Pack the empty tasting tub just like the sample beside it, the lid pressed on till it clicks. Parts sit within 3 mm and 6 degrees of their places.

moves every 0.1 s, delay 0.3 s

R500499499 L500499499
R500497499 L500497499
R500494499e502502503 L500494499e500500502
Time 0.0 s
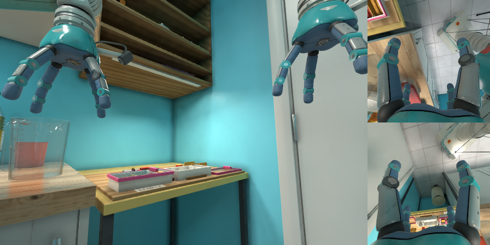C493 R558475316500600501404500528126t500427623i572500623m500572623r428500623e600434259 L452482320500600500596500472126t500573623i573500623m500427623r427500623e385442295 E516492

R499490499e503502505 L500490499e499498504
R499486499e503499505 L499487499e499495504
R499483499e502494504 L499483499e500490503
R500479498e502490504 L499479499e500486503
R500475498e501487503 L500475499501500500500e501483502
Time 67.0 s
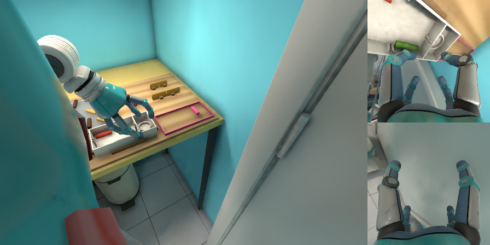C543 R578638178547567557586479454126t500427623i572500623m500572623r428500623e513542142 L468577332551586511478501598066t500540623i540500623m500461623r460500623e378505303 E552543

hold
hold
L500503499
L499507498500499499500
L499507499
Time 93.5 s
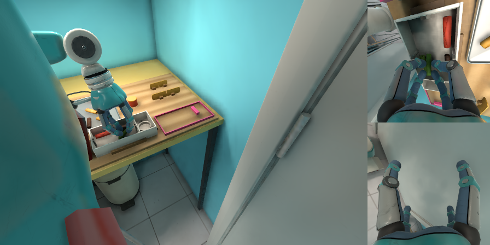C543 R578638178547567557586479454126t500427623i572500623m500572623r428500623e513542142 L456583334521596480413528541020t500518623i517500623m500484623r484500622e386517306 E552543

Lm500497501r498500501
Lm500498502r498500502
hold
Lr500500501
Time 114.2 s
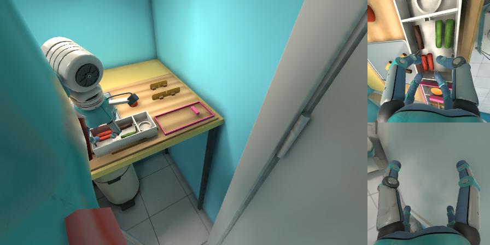C543 R578638178547567557586479454126t500427623i572500623m500572623r428500623e513542142 L444581331483596521590524465049t500532624i530500623m500470624r469500623e413540261 E552543

L499495503498479508500e530511512
L499496505498478508500e561512502
L500497504496479509500e582509497
L501499499496485507500e562502498
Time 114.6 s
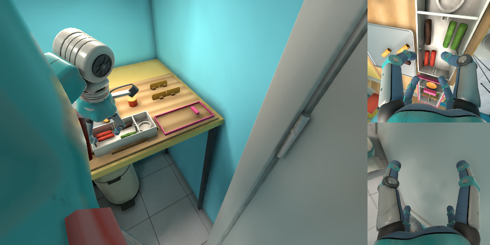C543 R578638178547567557586479454126t500427623i572500623m500572623r428500623e513542142 L444578331472595514595530490066t500540623i539500623m500460624r460500623e421544265 E552543

L500499498
hold
L498499500
hold
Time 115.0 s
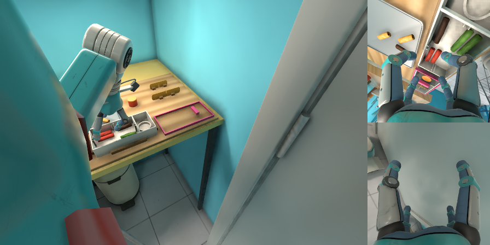C543 R578638178547567557586479454126t500427623i572500623m500572623r428500623e512542142 L443577332459591499590540515066t500540623i540500623m500460624r460500623e447547265 E552543

hold
L500499500499500500500
L498501501500499500500
L496504503502496498500
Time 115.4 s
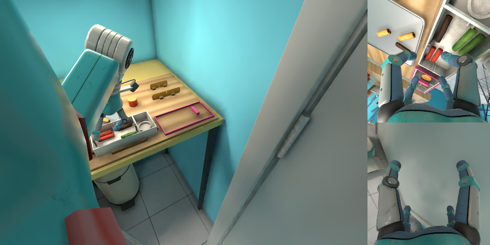C543 R578638178547567557586479454126t500427623i572500623m500572623r428500623e513542142 L443577332458591499590541515066t500540623i540500623m500460624r460500623e448547265 E552543

L497507503502496497500
L498510502e497500499
L499510500e495500499
L500508500e496500499
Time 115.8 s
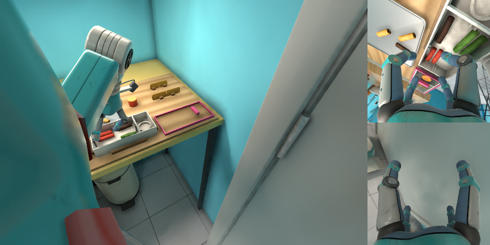C543 R578638178547567557586479454126t500427623i572500623m500572623r428500623e513542142 L442578332459591498590540518066t500540623i540500623m500460624r460500623e448548265 E552543

L500505500
L500503500
hold
L498499499
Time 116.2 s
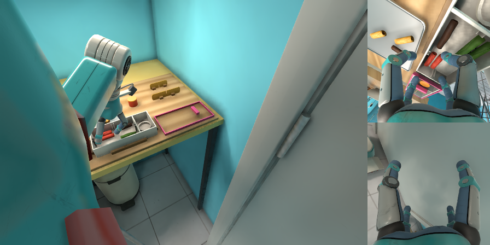C543 R578638178547567557586479454126t500427623i572500623m500572623r428500623e513542142 L442583333461592499590539520066t500540623i540500623m500460624r460500623e447547265 E552543

L497499499
L497499499
L498499499
hold
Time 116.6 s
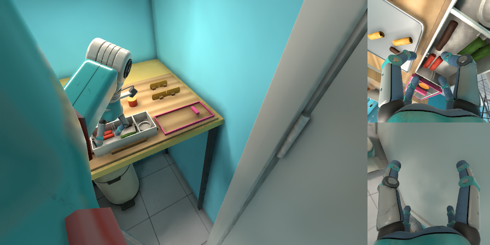C543 R578638178547567557586479454126t500427623i572500623m500572623r428500623e513542142 L442584333461592499590539520066t500540623i540500623m500460624r460500623e447547265 E552543

L500498500
L501497501
L501494501
L501490501
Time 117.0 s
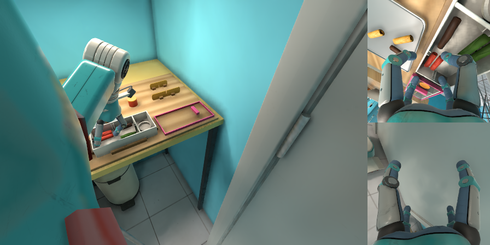C543 R578638178547567557586479454126t500427623i572500623m500572623r428500623e513542142 L441584332461592499590539520066t500540623i540500623m500460624r460500623e446547264 E552543

L501487500
L501486500
L500489500
L500494501
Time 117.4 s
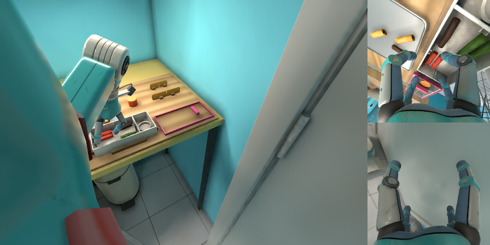C543 R578638178547567557586479454126t500427623i572500623m500572623r428500623e513542142 L441581333461592499590539520066t500540623i540500623m500460624r460500623e447547265 E552543

L500497501
hold
hold
hold
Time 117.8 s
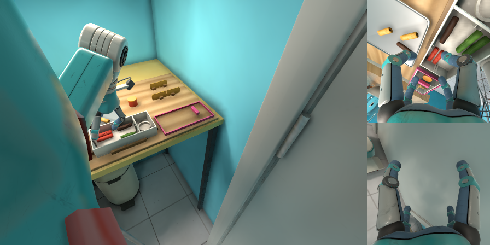C543 R578638178547567557586479454126t500427623i572500623m500572623r428500623e513542142 L441577333461592499590539520066t500540623i540500623m500460624r460500623e447548266 E552543

L495497504503509496500t500491500i492500500m500509500r508500500
L490494509506519491500t500488500i488500500m500512500r512500500
L485494514507530485500t500487500i488500500m500513500r512500500
L482495519507537480500t500488500i488500500m500513500r512500500
L480497522505540477500t500496499i496500499m500505499r504500499e447492500
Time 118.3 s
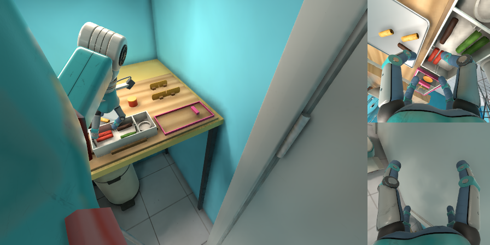C543 R578638178547567557586479454126t500427623i572500623m500572623r428500623e513542142 L441577334463593502592536516063t500538623i538500623m500461624r461500623e446548265 E552543

L480499523503540475500t500497500i498500500m500503500r502500500e444490511
L480501524500540474500t500498499i498500499m500503499r502500499
L480502525497540474500t500494498i493500498m500508497r507500498
L481503525494538476500t500499500i498500500m500501500r502500500
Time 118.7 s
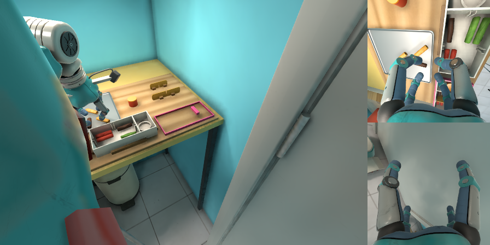C543 R578638178547567557586479454126t500427623i572500623m500572623r428500623e513542142 L434576342496598521595511470035t500524623i525500623m500476624r475500623e428546263 E552543

L483505524491536478500t500498499i497500499m500504498r504500499
L486506522490532481500t500501501i500500501m500498501r500500501e471476562
L487507521490527484500t500499500i498500500m500502500r502500500e475470562
L487508517492520489500t500495499i493500498m500507498r506500498e486473553
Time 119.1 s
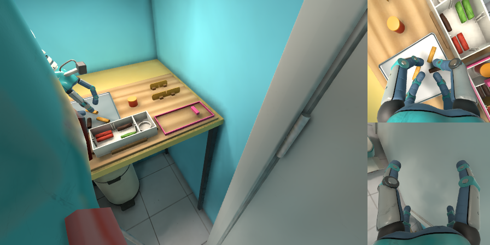C543 R578638178547567557586479454126t500427623i572500623m500572623r428500623e513542142 L426578352540591506561478424026t500520622i521500622m500480622r478500622e407540278 E552543

L490507513t500500501i500500501m500500501r501500500e495483533
L494505507499502499500t500502501m500497501r499500501e498492514
L497503502r497500502e497496506
L498501501e497497502
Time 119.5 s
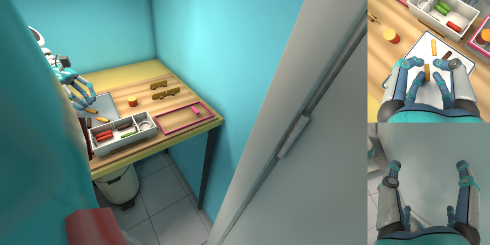C543 R578638178547567557586479454126t500427623i572500623m500572623r428500623e513542142 L421581359557578473519456412024t500519622i520500622m500482622r480500622e397529303 E552543

hold
hold
hold
L499505499499494500500
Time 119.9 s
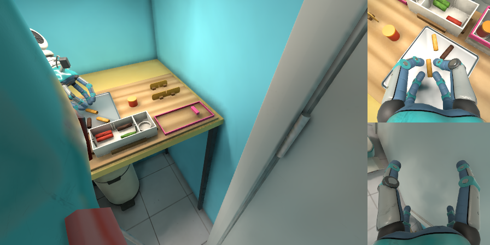C543 R578638178547567557586479454126t500427623i572500623m500572623r428500623e513542142 L419582361558577472516455412028t500521623i521500623m500479623r479500623e396526307 E552543

L497510499499489500500
L497511498499491500500
L499508499
L501504500
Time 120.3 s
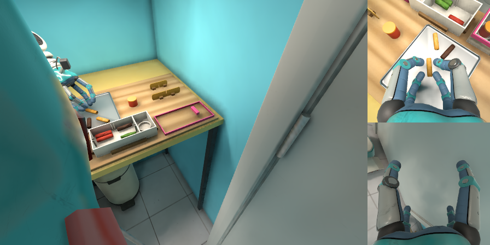C543 R578638178547567557586479454126t500427623i572500623m500572623r428500623e513542142 L418584361559577474522454414029t500521623i521500623m500479623r479500623e396526306 E552543

L501501501
L500501500
Lt500495500i495500500m500504500r504500500
hold
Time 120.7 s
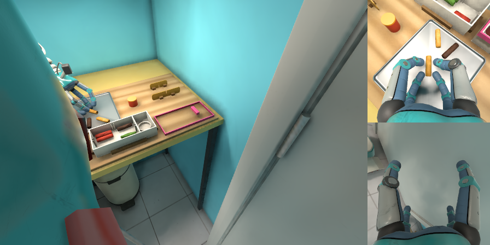C543 R578638178547567557586479454126t500427623i572500623m500572623r428500623e513542142 L418587361560576477526454415029t500521623i521500623m500479623r480500623e397528305 E552543

Lt500495500i495500500r504500501
Lt500499499i498500498r501500499
Lt500496498i494500497m500506497r506500497
Lt500496497i494500496m500507496r507500496
L500499500t500496498i494500498m500507497r507500497
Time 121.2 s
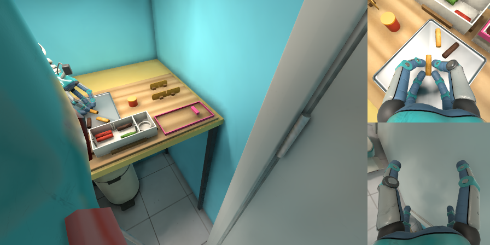C543 R578638178547567557586479454126t500427623i572500623m500572623r428500623e513542142 L418587361560576477526454415021t500516623i517500623m500482623r483500623e397528305 E552543

hold
Lm500506498
hold
hold
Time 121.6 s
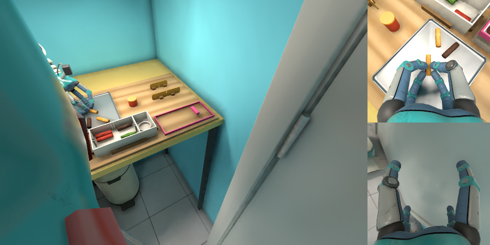C543 R578638178547567557586479454126t500427623i572500623m500572623r428500623e513542142 L418588361560576477526454415015t500512621i511500620m500484622r485500622e397528305 E552543

hold
hold
hold
hold
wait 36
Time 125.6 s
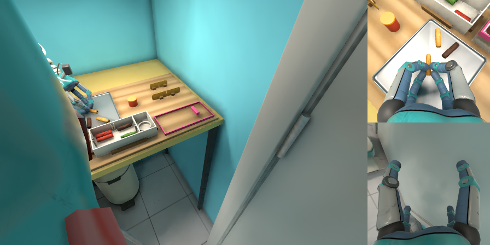C543 R578638178547567557586479454126t500427623i572500623m500572623r428500623e513542142 L418587361560576477526454415014t500512620i509500620m500484622r485500622e397528305 E552543

hold
L500493500
L502487498499499501500
L509480490494493507500
L517477480488487513500e487499476
L524478471484480518500e485496473
L529480466481475521500
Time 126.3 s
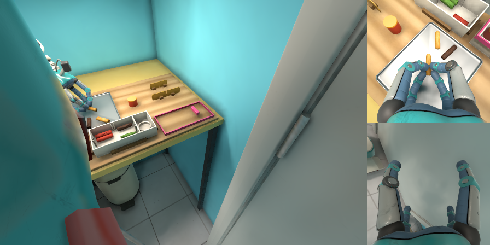C543 R578638178547567557586479454126t500427623i572500623m500572623r428500623e513542142 L419584360559577477528453416014t500512620i509500620m500484622r485500622e396527304 E552543

L533484462480471525500
L535489460481468528500
L536495459483466529500e509511489
L536501459485466529500e504504499
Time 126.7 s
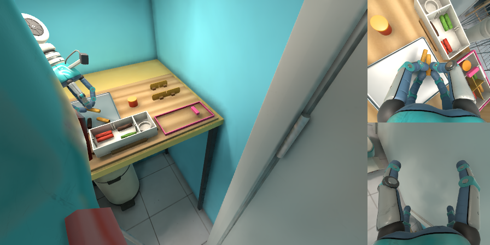C543 R578638178547567557586479454126t500427623i572500623m500572623r428500623e513542142 L429576348542587473565450443014t500512620i509500620m500484622r485500622e392527293 E552543

L532506464489471525500e497497508
L523509474494483514500e494493508
L513509484e494494504
L506506492e494494503
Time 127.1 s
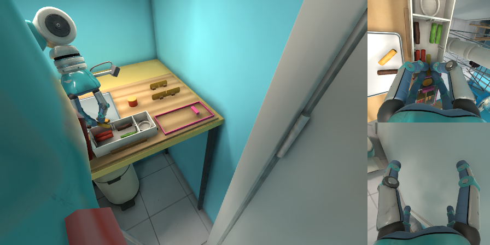C543 R578638178547567557586479454126t500427623i572500623m500572623r428500623e513542142 L443575331517593468597479491014t500512620i509500620m500484622r485500622e394530288 E552543

Le496495503
L500500500
hold
hold
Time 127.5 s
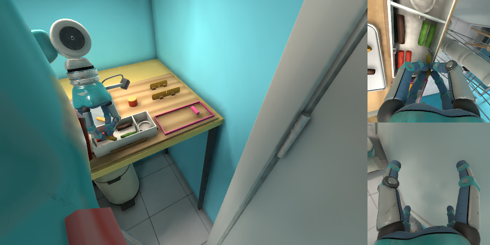C543 R578638178547567557586479454126t500427623i572500623m500572623r428500623e513542142 L448578325513593466599487501014t500512620i509500620m500484622r485500622e391527291 E552543

hold
L498505499501500498500
L497511499502500497500
L498511499
L499507500500500499500
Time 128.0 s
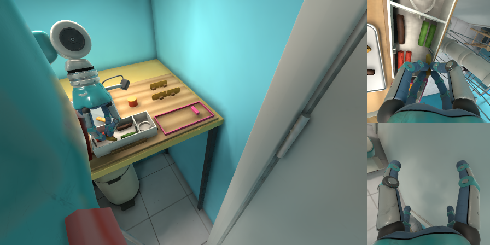C543 R578638178547567557586479454126t500427623i572500623m500572623r428500623e513542142 L448578325513593466599486501014t500512620i509500620m500484622r485500622e391527291 E552543

L500503500
hold
L500500500t500502501i503500501m500503499r502500499
Lt500506502i508500502m500498500r497500500
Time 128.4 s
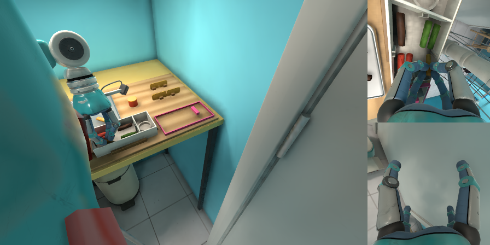C543 R578638178547567557586479454126t500427623i572500623m500572623r428500623e513542142 L447583324516593468599483501014t500512620i509500620m500484622r485500622e390527289 E552543

Lt500509502i511500503m500495501r493500501
Lt500508502i510500503m500495501r493500502
Lm500496501r493500502
Lr493500503
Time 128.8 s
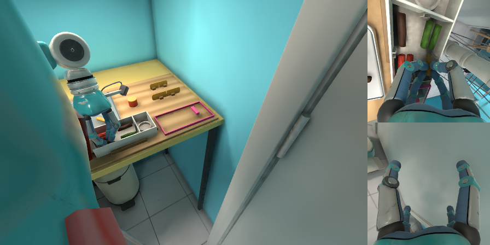C543 R578638178547567557586479454126t500427623i572500623m500572623r428500623e513542142 L447583324516593467599483501017t500514621i512500621m500483622r485500621e390527289 E552543

L500499500i501500500m500499500r493500503
Lr492500503
L500499500r492500503
Lr491500503
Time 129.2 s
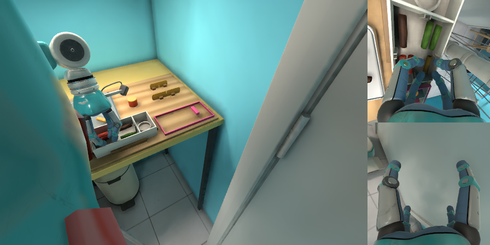C543 R578638178547567557586479454126t500427623i572500623m500572623r428500623e513542142 L447583324516593467599483501029t500521623i521500623m500479623r482500621e391527289 E552543

hold
hold
Lr491500502
hold
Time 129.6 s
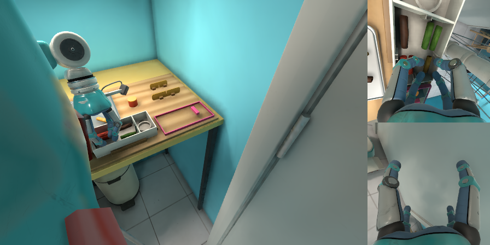C543 R578638178547567557586479454126t500427623i572500623m500572623r428500623e513542142 L447583325516593467599483501029t500522623i521500623m500479623r481500623e391527289 E552543

Lr491500503
hold
L500499499
L500495499r495500502
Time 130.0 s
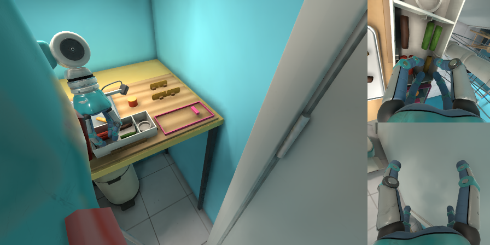C543 R578638178547567557586479454126t500427623i572500623m500572623r428500623e513542142 L447583325516593467599483501029t500522623i521500623m500479623r478500623e391527289 E552543

L499489500500502499500
L495486504501510496500r503500499
L491487509501520492500r506500498
L486489515501531486500
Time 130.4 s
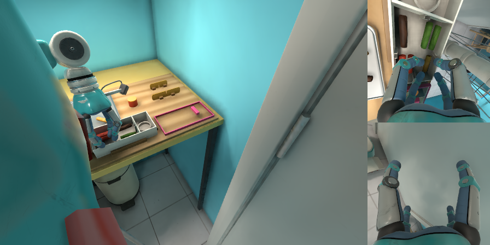C543 R578638178547567557586479454126t500427623i572500623m500572623r428500623e513542142 L447582324516593467599483501029t500522623i521500623m500479623r473500625e390527289 E552543

L483490519501540482500
L480492520502544479500
L480494521503545476500
L479498521503544475500
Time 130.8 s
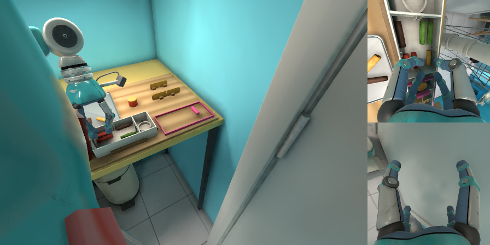C543 R578638178547567557586479454126t500427623i572500623m500572623r428500623e513542142 L444577328518591463592471474029t500522623i521500623m500479623r477500624e387522294 E552543

L480501521504544474500
L479504520504544472500
L480507520505542471500
L481510519505537474500
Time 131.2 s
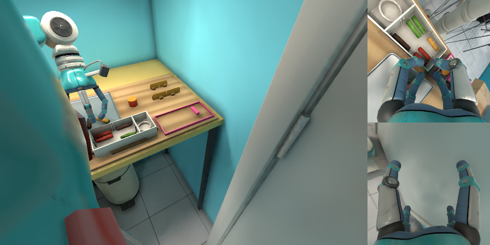C543 R578638178547567557586479454126t500427623i572500623m500572623r428500623e513542142 L435575336521586453544448426029t500522623i521500623m500479623r478500623e384515303 E552543

L483511517504529478500
L487510513502517487500
L491508508
L495505504501502500500
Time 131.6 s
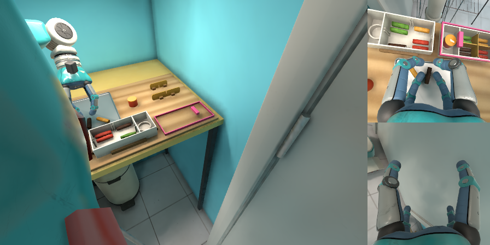C543 R578638178547567557586479454126t500427623i572500623m500572623r428500623e513542142 L426578344524579443473449418029t500522623i521500623m500479623r478500623e387513312 E552543

L498503502
hold
hold
hold
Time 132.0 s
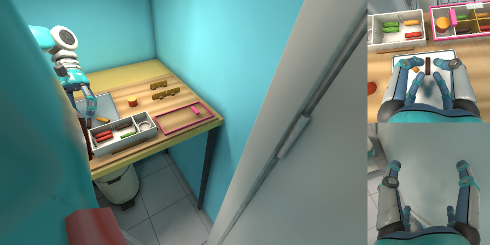C543 R578638178547567557586479454126t500427623i572500623m500572623r428500623e513542142 L422582348525577441455454423029t500522623i521500623m500479623r478500623e390514316 E552543

L502505498
L503511498
L502511499
L500508500
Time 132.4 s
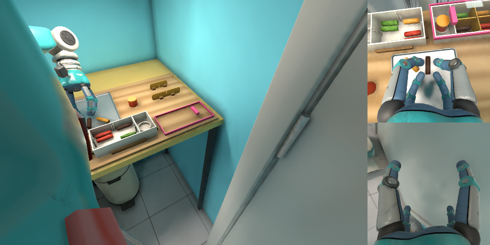C543 R578638178547567557586479454126t500427623i572500623m500572623r428500623e513542142 L422583349524577441455455423029t500522623i521500623m500479623r478500623e391514316 E552543

L500504500
hold
hold
L500501499t500496500i496500500m500502501r502500501
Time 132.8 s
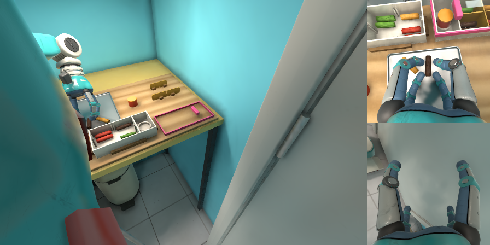C543 R578638178547567557586479454126t500427623i572500623m500572623r428500623e513542142 L423587348524577441455455423029t500522623i521500623m500479623r480500623e393516316 E552543

L500501499t500495500i495500500m500503501r503500501
Lt500495500i495500500m500503501r503500501
Lt500499499i498500499m500501499r501500499
Lt500497498i495500497m500505497r505500497
Lt500496498i494500497m500507497r507500497
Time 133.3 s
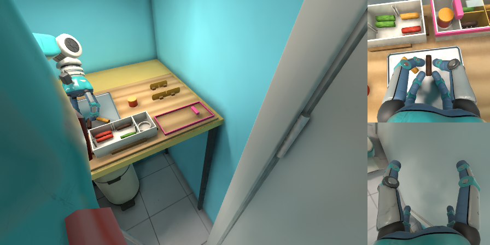C543 R578638178547567557586479454126t500427623i572500623m500572623r428500623e513542142 L423587348524577441455455423024t500519623i519500623m500481623r482500623e393516316 E552543

Lr506500497
Lt500498499
Lm500505498
hold
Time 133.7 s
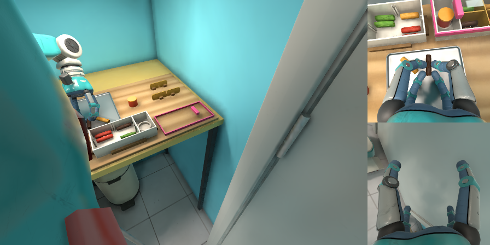C543 R578638178547567557586479454126t500427623i572500623m500572623r428500623e513542142 L423588348524577441455455423018t500515622i513500621m500483622r484500622e393517316 E552543

hold
hold
hold
hold
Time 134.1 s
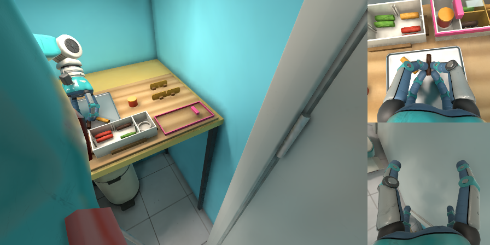C543 R578638178547567557586479454126t500427623i572500623m500572623r428500623e513542142 L423588348524577441455455423015t500513621i511500620m500484622r485500621e393517316 E552543

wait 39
L500498500
L500493500
L501487499501501499500
L507482497507507498500
L514478494515514497500
L521476490524523496500
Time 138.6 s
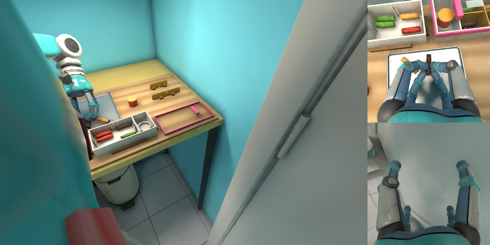C543 R578638178547567557586479454126t500427623i572500623m500572623r428500623e513542142 L423587348524577441455455423015t500513621i511500620m500484622r485500621e392516316 E552543

L527477487529530496500
L531482485531535499500
L533487485531538502500e491491494
L534493485529540506500e499496504
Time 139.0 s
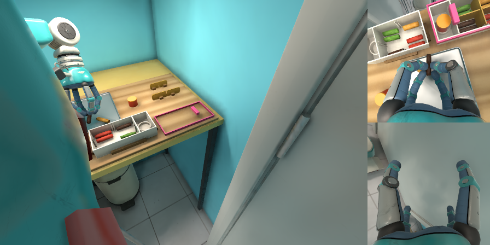C543 R578638178547567557586479454126t500427623i572500623m500572623r428500623e513542142 L428579346517587454438473426015t500513621i511500620m500484622r485500621e385512310 E552543

L534498484528541510500e508501514
L531504486524538513500e517509520
L527509488520532514500
L521511492513520510500
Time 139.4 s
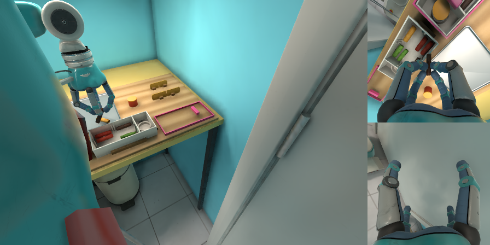C543 R578638178547567557586479454126t500427623i572500623m500572623r428500623e513542142 L441574341500600493407497464015t500513621i511500620m500484622r485500621e381507308 E552543

L514511495
L506508497
L502505498
hold
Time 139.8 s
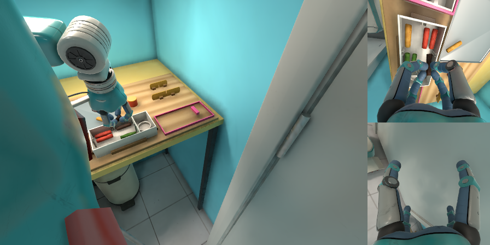C543 R578638178547567557586479454126t500427623i572500623m500572623r428500623e513542142 L453576337486596525401484507015t500513621i511500620m500484622r485500621e389513315 E552543

hold
hold
hold
hold
